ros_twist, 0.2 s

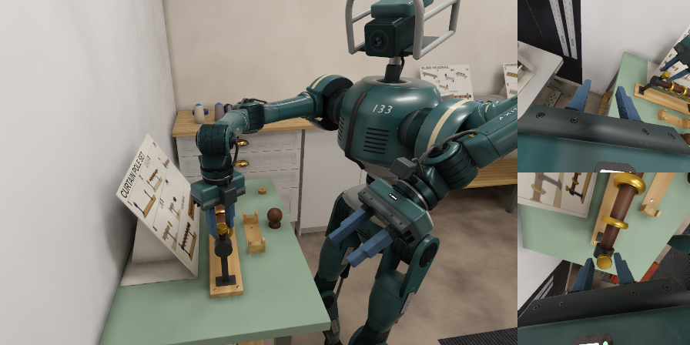R 550 24 182, 0 -1 -100, -98 -21 0, 36. L 442 298 271, 79 -18 -58, -21 -98 2, 46. Base. Camera 763 592 605, -43 -79 -43, -87 49 -1

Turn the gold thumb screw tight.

right_twist: {linear: {x: 0.001, y: 0.011, z: -0.004}, angular: {x: 0.00, y: 0.00, z: 2.06}}
right_gripper: {position: 0.036}
left_twist: {linear: {x: 0.000, y: 0.000, z: 0.000}, angular: {x: 0.00, y: 0.00, z: 0.00}}
left_gripper: {position: 0.046}
cmd_vel: {linear: {x: 0.000, y: 0.000}, angular: {z: 0.00}}
